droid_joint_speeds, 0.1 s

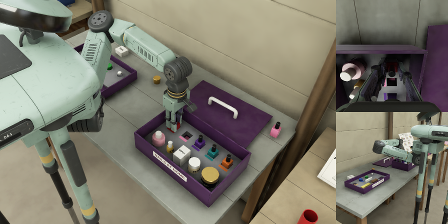R joints -48 105 76 137 69 89 -4, 511 -126 50, 0 1 -100, 100 5 0, 27. Torso joints 574. Base. Camera -52 -684 914, 48 51 -71, 74 -68 1

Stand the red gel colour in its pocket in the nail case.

[0.00, 0.01, 0.00, 0.01, 0.01, 0.00, -0.01, 0.65, -0.001, 0.000, 0.000, 0.00]
